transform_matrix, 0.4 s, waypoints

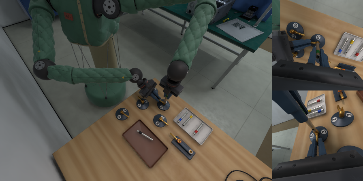R 499 638 31, 23 76 -61, 89 -42 -19, 8. L 517 680 108, -1 0 -100, 52 85 0, 12. Camera 946 575 735, -56 -10 -82, -20 98 2
right matrix: 0.400 0.888 0.229 0.499 0.494 -0.419 0.761 0.638 0.772 -0.191 -0.606 0.031; gripper: 0.008
left matrix: -0.855 0.519 -0.007 0.517 0.519 0.855 0.001 0.680 0.006 -0.003 -1.000 0.108; gripper: 0.012

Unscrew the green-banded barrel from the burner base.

right matrix: 0.399 0.888 0.229 0.499 0.494 -0.418 0.762 0.638 0.773 -0.191 -0.605 0.031; gripper: 0.000
left matrix: -0.858 0.513 -0.009 0.517 0.513 0.858 -0.008 0.680 0.004 -0.011 -1.000 0.108; gripper: 0.023
